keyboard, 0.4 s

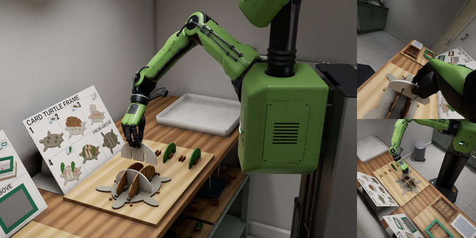R -143 688 1371, 7 99 -8, -46 -4 -89, 1, tips 15 39 124, 24 54 125, 6 55 125, -10 42 56. Base. Camera 872, 0 40 92, 100 0 0

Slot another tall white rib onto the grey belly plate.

> d1 f50 i1 x1
